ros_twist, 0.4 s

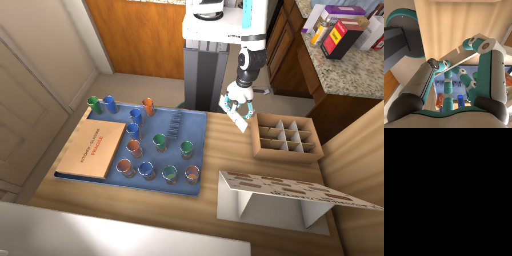R 467 170 967, 0 -1 -100, 62 -79 1, 4, tips 0 -6 145, 55 -18 147, 7 10 145, -7 10 145, -54 -18 147. Base. Camera 986 47 1552, -56 -6 -83, -14 99 2

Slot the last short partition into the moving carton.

twist: {linear: {x: 0.052, y: 0.266, z: 0.010}, angular: {x: 0.00, y: -0.01, z: -0.89}}
gripper: {position: 0.000}
thumb: {thumb_x: 0.000, thumb_y: 0.000, thumb_z: 0.000}
index: {index_x: 0.000, index_y: 0.000, index_z: 0.000}
middle: {middle_x: 0.000, middle_y: 0.000, middle_z: 0.000}
ring: {ring_x: 0.000, ring_y: 0.000, ring_z: 0.000}
little: {little_x: 0.000, little_y: 0.000, little_z: 0.000}
cmd_vel: {linear: {x: 0.000, y: 0.000}, angular: {z: 0.000}}
